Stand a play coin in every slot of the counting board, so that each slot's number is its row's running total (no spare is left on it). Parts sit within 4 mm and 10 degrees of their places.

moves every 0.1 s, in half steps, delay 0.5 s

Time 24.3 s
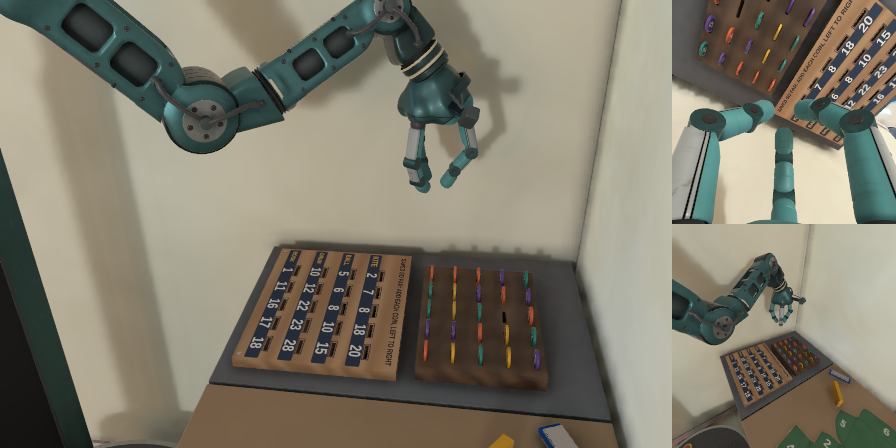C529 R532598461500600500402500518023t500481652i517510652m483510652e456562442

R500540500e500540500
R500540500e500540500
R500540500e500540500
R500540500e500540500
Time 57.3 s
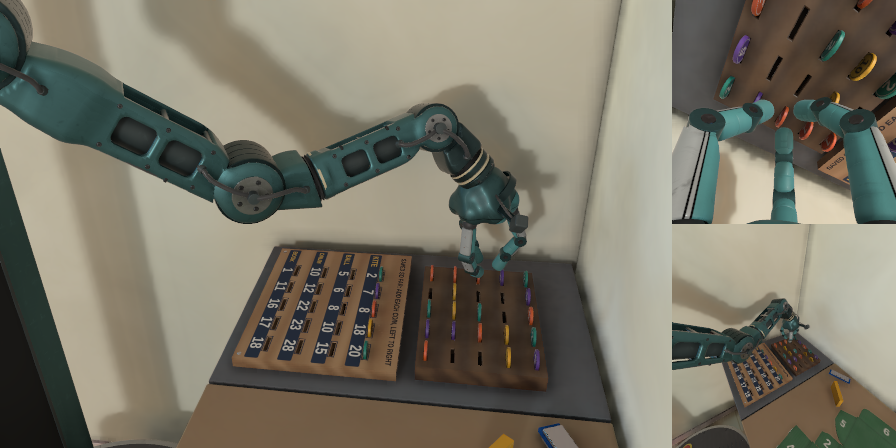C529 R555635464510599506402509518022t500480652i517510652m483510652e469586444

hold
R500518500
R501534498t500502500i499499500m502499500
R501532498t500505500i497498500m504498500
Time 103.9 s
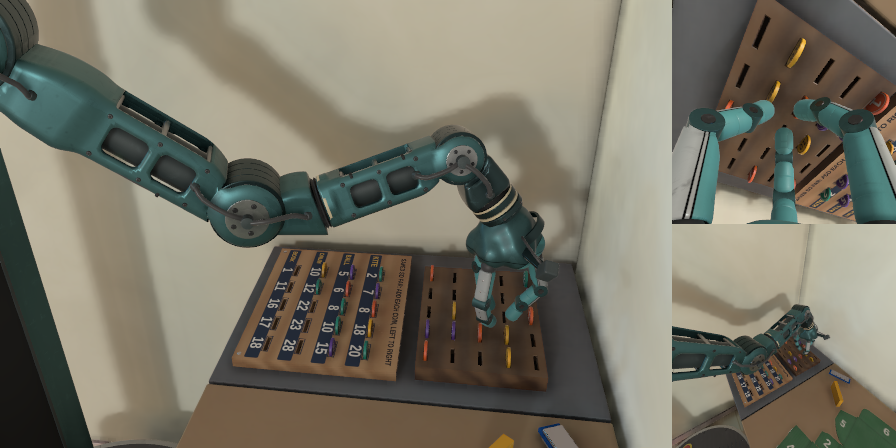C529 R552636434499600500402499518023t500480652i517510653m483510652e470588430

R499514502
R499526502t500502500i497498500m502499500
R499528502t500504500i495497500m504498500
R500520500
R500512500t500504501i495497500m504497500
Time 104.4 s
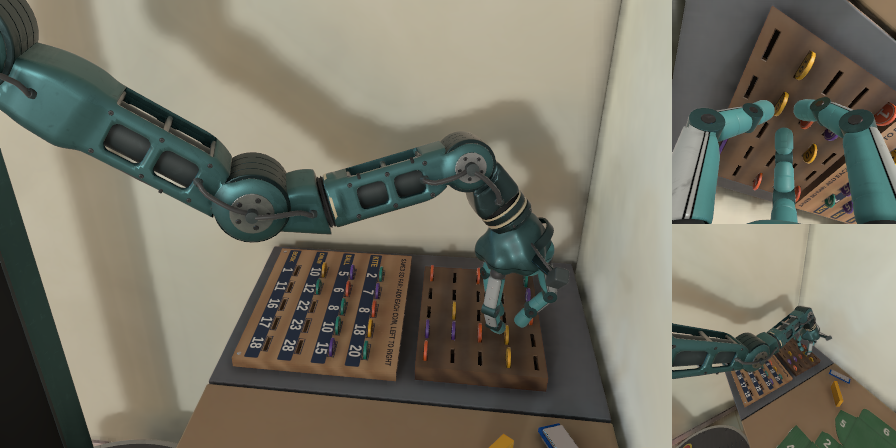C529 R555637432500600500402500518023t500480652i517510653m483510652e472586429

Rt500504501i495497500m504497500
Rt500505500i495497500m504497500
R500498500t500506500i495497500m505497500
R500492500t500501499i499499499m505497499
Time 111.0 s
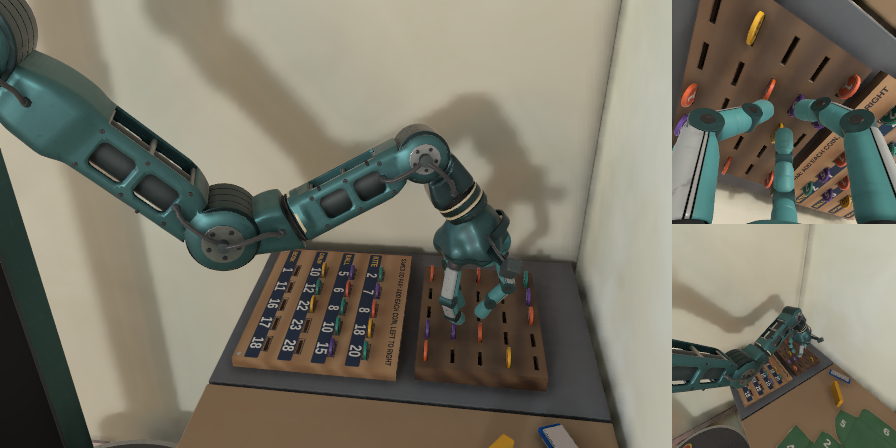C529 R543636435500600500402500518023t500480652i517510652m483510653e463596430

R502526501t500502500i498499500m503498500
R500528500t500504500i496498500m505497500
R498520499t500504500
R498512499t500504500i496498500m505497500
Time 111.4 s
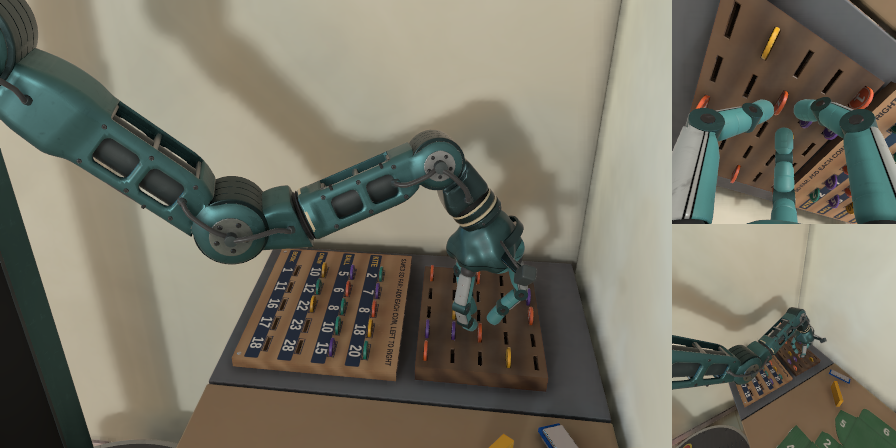C529 R546637434499600500402499518023t500480652i517510652m483510653e465594430

Rt500504500i496498500m505497500
Rt500504500i496498500m505497500
R500498500t500504500i496498500m505497499
R500492500t500501500i496497500
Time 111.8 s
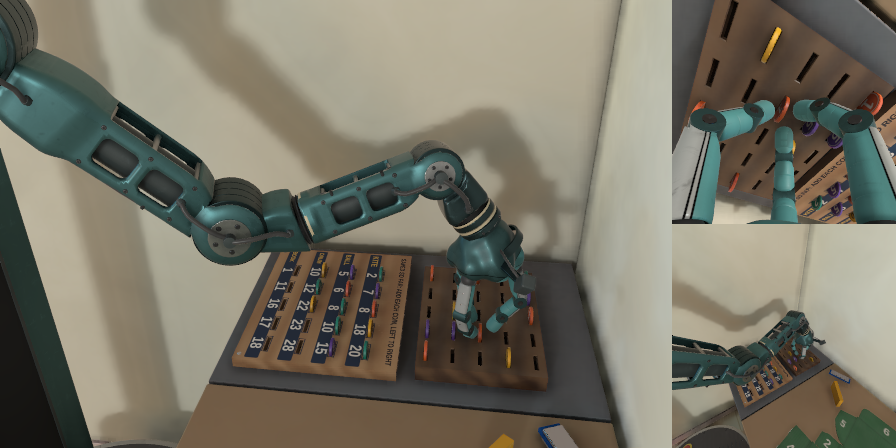C529 R546641434500600500402500518019t500482652i516509652m485509653e464595430

R500486500t500499500i495497500m501500499
R500478500i495497500
R497474501t500503499i498499499m502499499
R483468504t500509496i492496494m509495495
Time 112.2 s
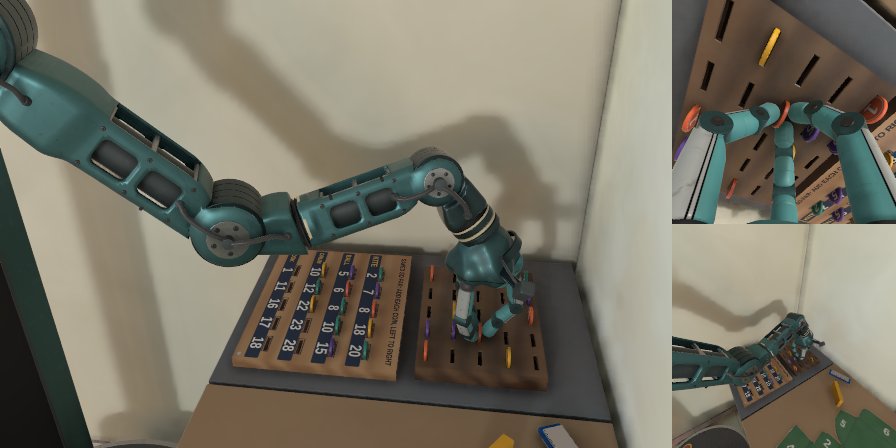C529 R546643434500600500402500518008t500487652i511507653m490506653e464595430

R464466506t500514493i486492489m516491490
R438476512t500516491i482489486m519489487
R417488516498500499500i483490488
R402496518t500515492
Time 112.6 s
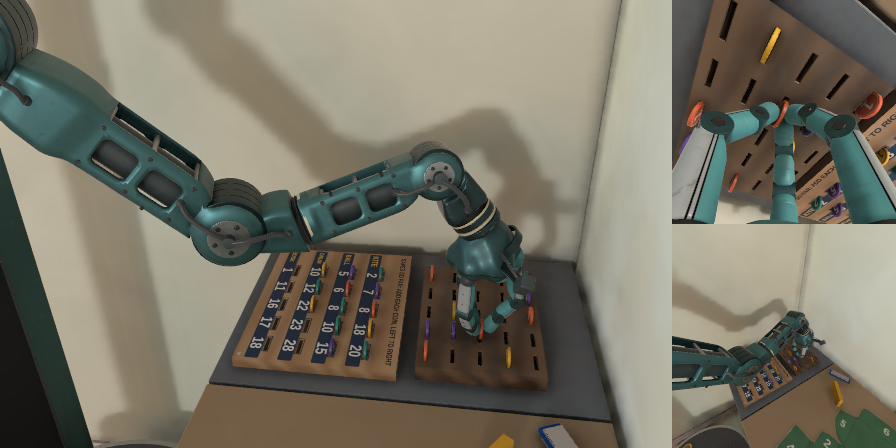C529 R546641434500600500402500518005t500486653i508505653m492505653e464595430

R399500521500500500500
R397502520
R397502520500500500500
R396500522
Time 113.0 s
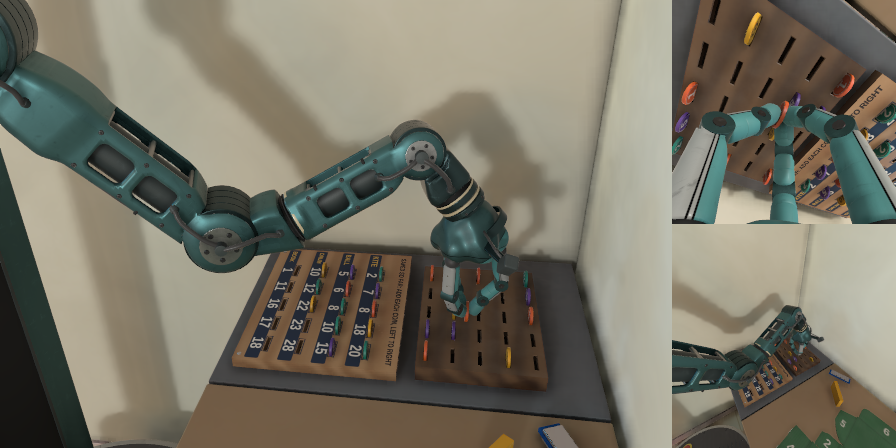C529 R538634435500600500402500518001t500488652i506503651m494503651e459599430

R397502520
R400506519
R407510518500500500500
R428524514
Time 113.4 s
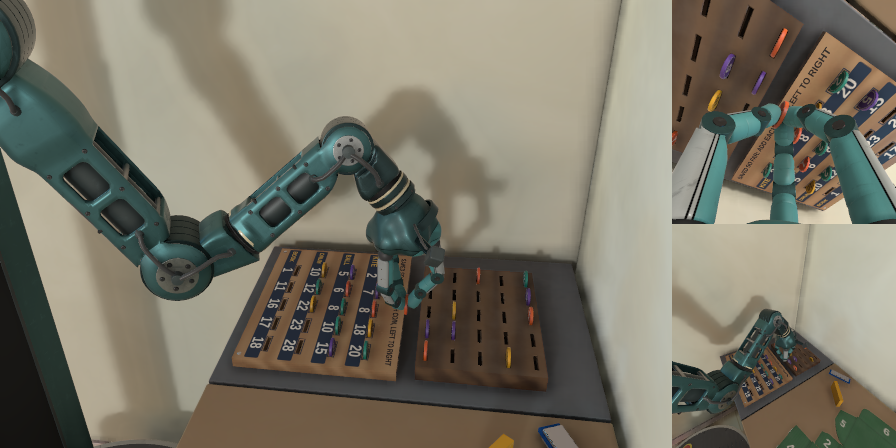C529 R517633439502600500402502518000t500488652i506503651m494503651e443609431

R452538510
R476536505
R492526503
R499514502
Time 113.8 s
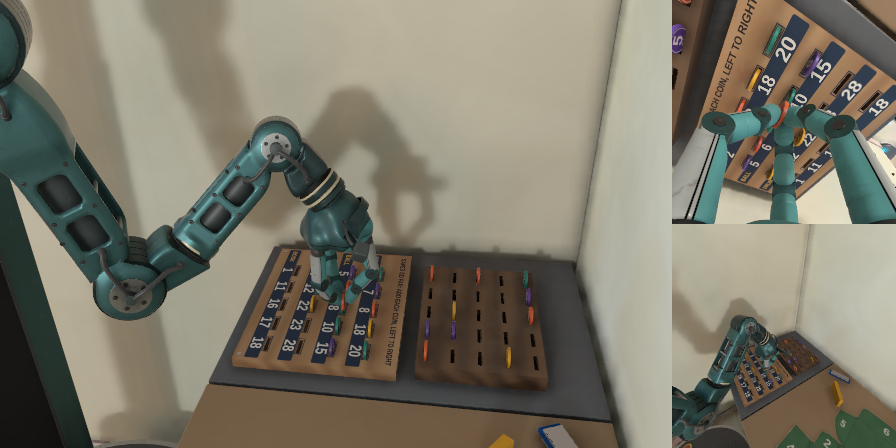C529 R495633444502600500402502518000t500488652i506503651m494503651e426616430

hold
hold
hold
R501508498
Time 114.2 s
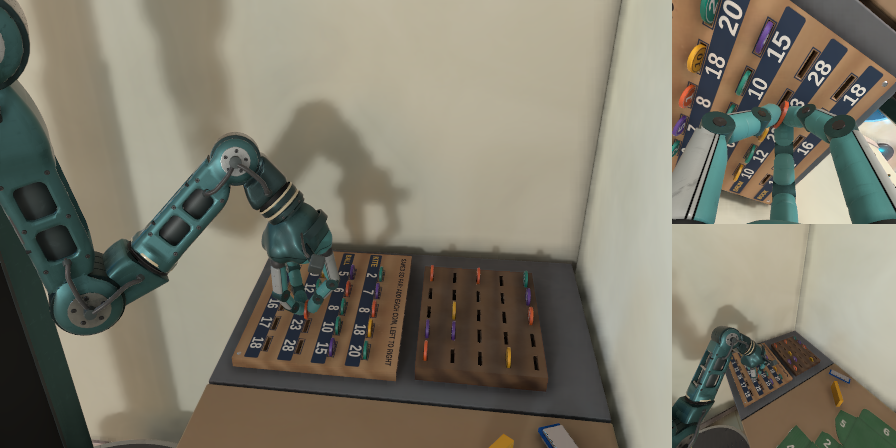C529 R484640446503600500402503518000t500488652i506503651m494503651e414618427

R501516498
R500518500
R500514500
R500508500
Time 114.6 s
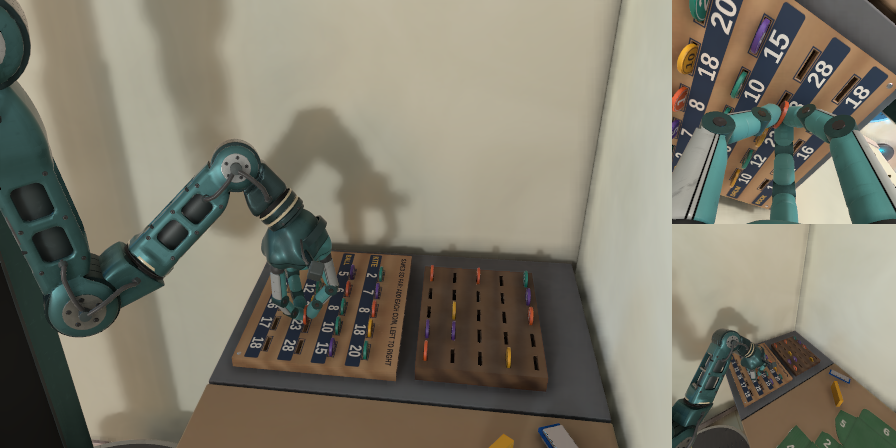C529 R483642446503600500402503518000t500488652i506503651m494503651e413618426

R500504500
hold
hold
hold
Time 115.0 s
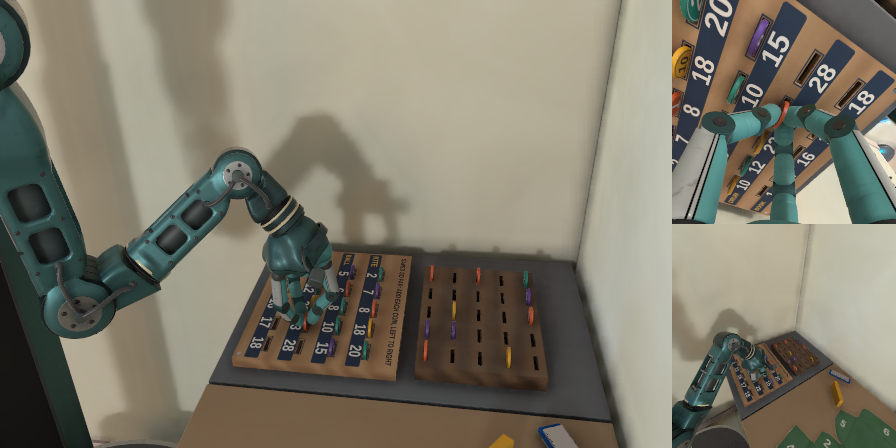C529 R483645446502600500402502518000t500488652i506503651m494503651e412618426

R500502500t500510495i490494492m511494492
Rt500500498i502501498m499501498
Rt500493500i510506501m490506501
R500496500t500492501i510506502m488507502
R500490500t500493501i509505502m488507502
R500480500t500497501m495503501
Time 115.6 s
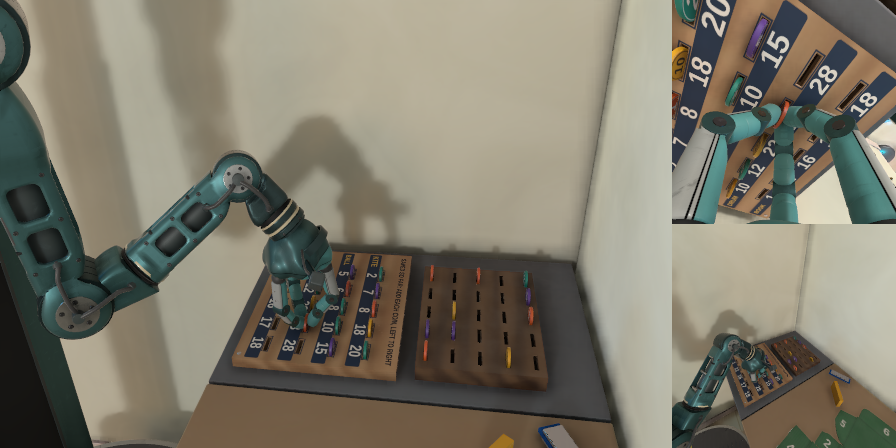C529 R483645446502600500402502518000t500488652i506503651m494503651e411618426

R503472499t500500501m499500500
R514462498t500501500
R528458495
R555470489
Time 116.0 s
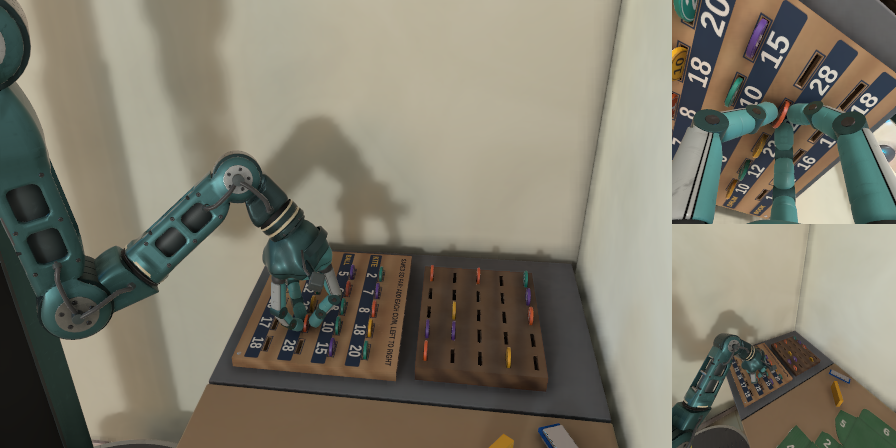C529 R483645446502600500402503518015t500482652i513507652m487508652e411618426

R579484484499500502500
R596494481
R601498479
R601500479500500500500
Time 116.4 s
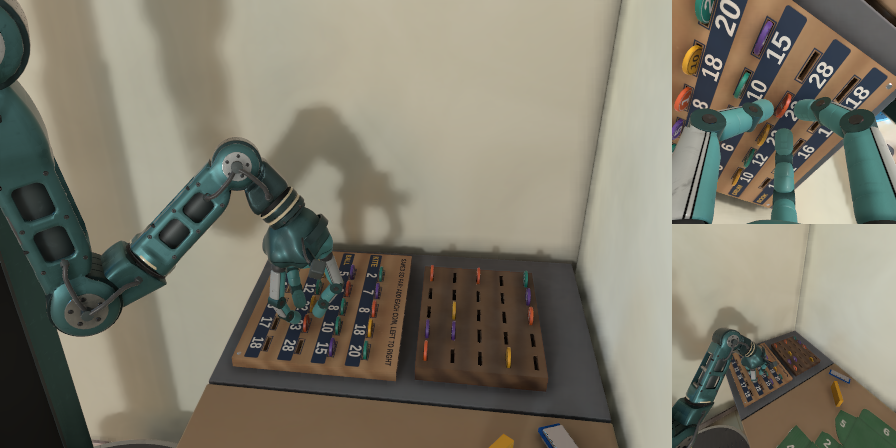C529 R485639446503600500402503518024t500480653i517510652m482510652e415618427

R598498480
R598498480500500500500
R593500482
R579504484500500500500
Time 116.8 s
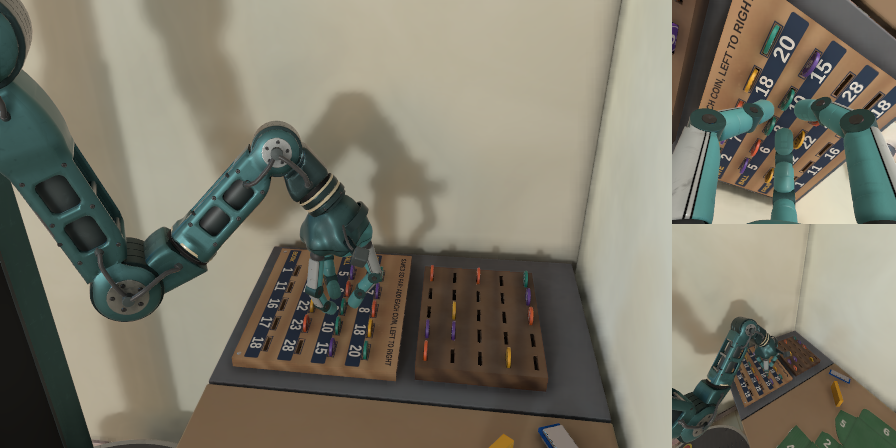C529 R500635443502600500402502518023t500480653i517510652m482510652e429615430

R562506488
R541508492
R524510495
hold
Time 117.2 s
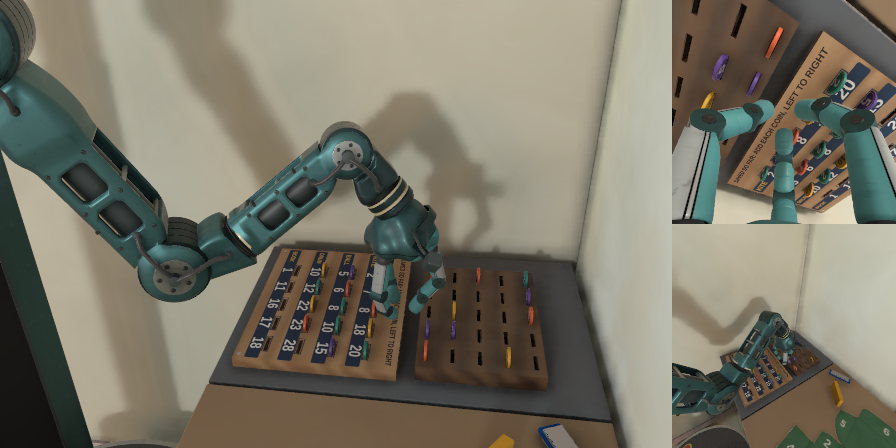C529 R522635438500600500402500517023t500480653i517510652m482510652e446608431

R502502501
hold
hold
R500516500
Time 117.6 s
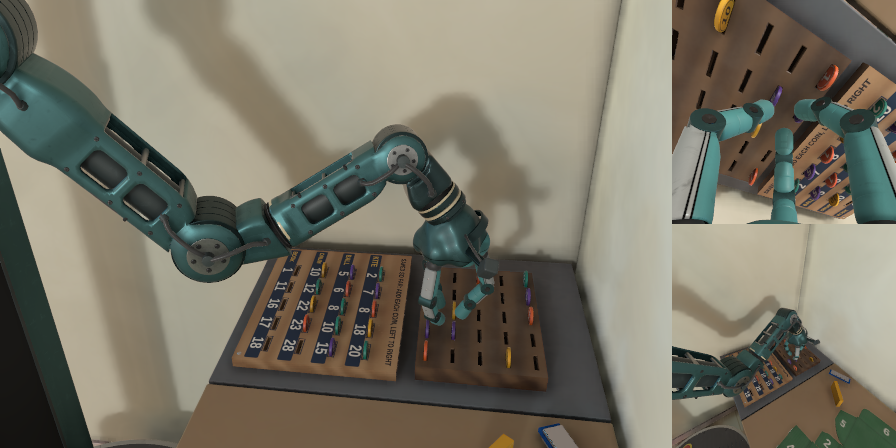C529 R535636436499600500402499517023t500480653i517510652m482510652e457601430

R500530500t500503500i498499500m502499500
R498530499t500505500i496498500m504498500
R500520500t500505500m504498500
Rt500505500i496498500m504498500
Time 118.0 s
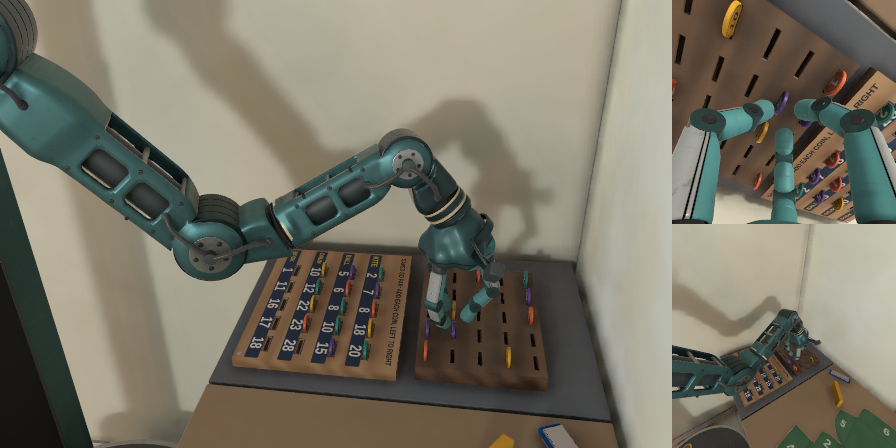C529 R537637435500600500402500518023t500480653i517510652m482510652e457601430

R500504500t500505500i496498500m504497500
R500500500t500505500i496498500m504497500
Rt500505500i496497500m505497500
R500492500t500503498i497498498m503498498
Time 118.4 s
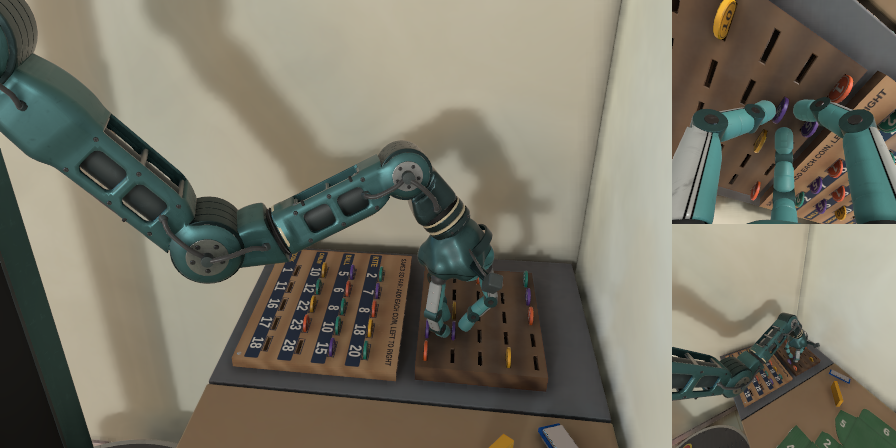C529 R537642435500600500402500517019t500483653i516509652m484509652e456602430

R500486500t500508495i490494494m510494494
R500478500t500514491i484491489m516491489
R496474500t500516491i484490489m516490489
R483466499i487492492m513492491
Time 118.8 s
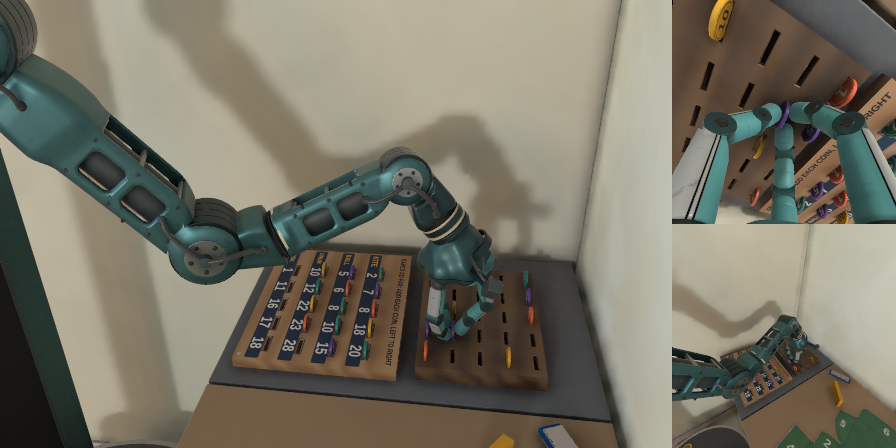C529 R537643435500600500402500517009t500488653i512507653m488507653e456602430

R463464499i487492491m514492491
R433476499
R409490499500500500500
R396498498
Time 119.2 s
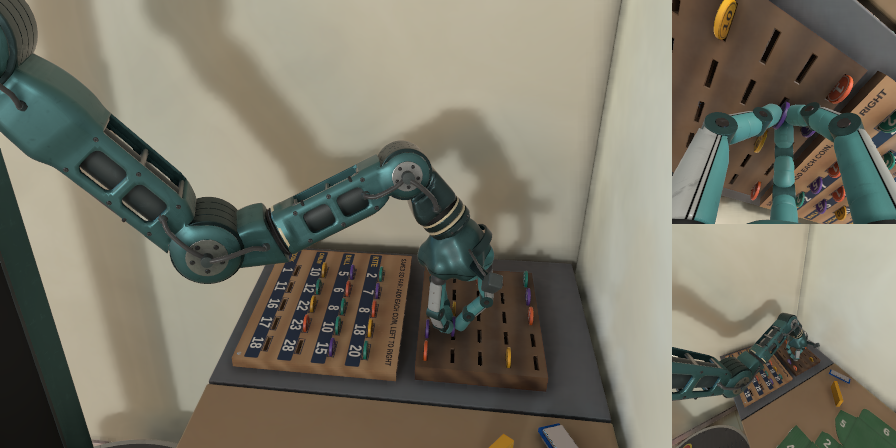C529 R537640435500600500402500518002t500489652i508504651m492504651e456601430

R392500496500500500500
R390502497500500500500
R390502497500500500500
R392504498
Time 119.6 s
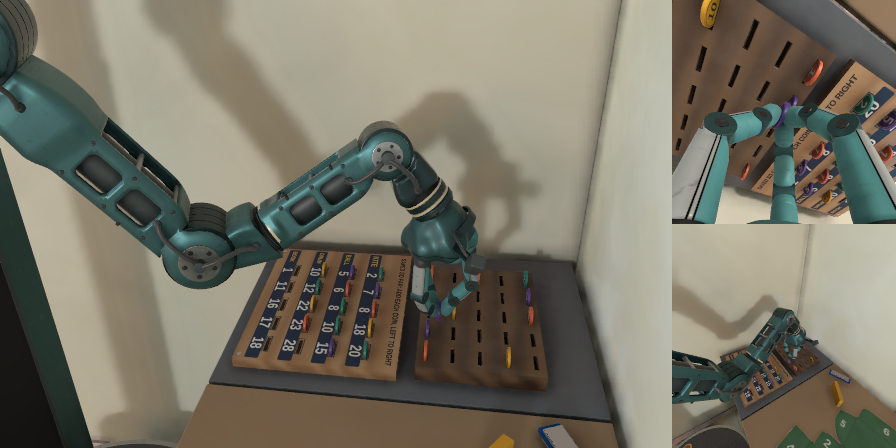C529 R531634435501600500402501517001t500489652i507504650m494504650e452605430

R399508497
R422524498
R446538498500500500500
R472536499
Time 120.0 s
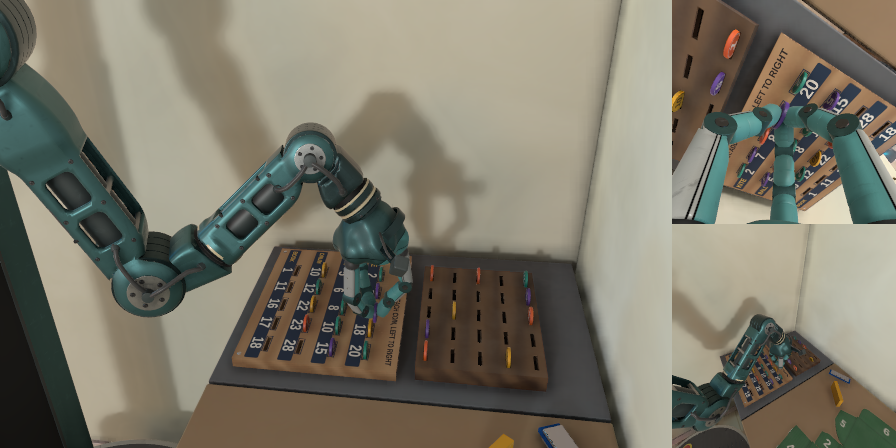C529 R506633435502600500402502517001t500489652i507504650m494504650e434614428

R489528500
R499516502
hold
hold
